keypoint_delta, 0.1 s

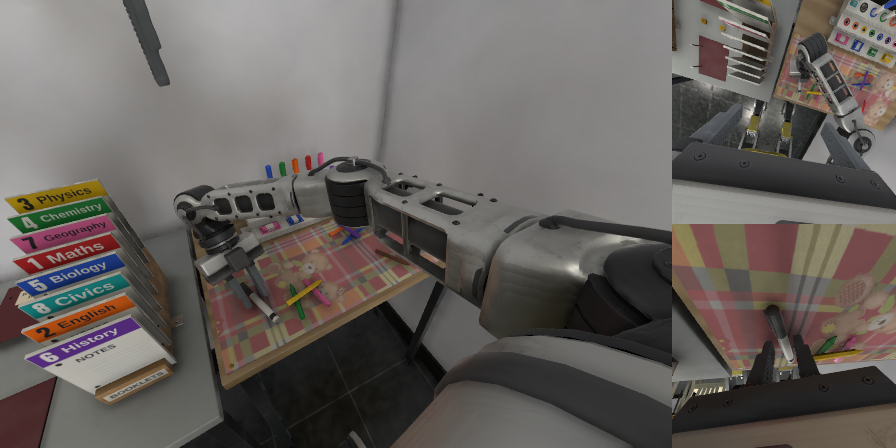R -167 440 294, 37 87 -33, 66 0 75, 28. L -220 40 241, 0 100 0, 81 0 58, 110. Base. Head -36 40. Camera 460, 0 64 77, 100 0 0

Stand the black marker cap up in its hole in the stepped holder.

R501503500500500500500500500 L500500500 B500500500 E500499
